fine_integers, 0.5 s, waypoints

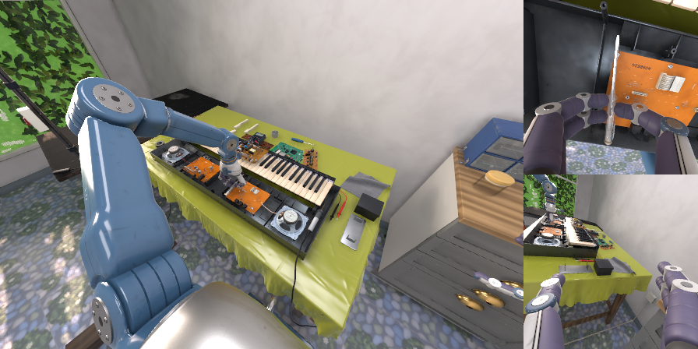R 602 -330 950, 47 87 -16, 85 -40 34, 126, tips 0 -75 146, 12 74 147, -12 74 147. L 482 450 816, 0 0 -100, 15 -99 0, 6, tips 0 13 129, 12 -10 130, -12 -11 130. Camera 144 48 1391, 57 42 -70, 58 -81 -1
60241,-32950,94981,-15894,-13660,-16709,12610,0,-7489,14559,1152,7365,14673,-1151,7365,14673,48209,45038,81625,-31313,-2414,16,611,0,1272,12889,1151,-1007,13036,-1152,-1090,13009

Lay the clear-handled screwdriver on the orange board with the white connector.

60246,-32904,94987,-15956,-13644,-16700,12610,0,-7487,14560,1152,7360,14675,-1151,7360,14675,47881,43567,79563,-31416,-526,7,0,0,1067,12745,1151,-851,12935,-1151,-946,12897
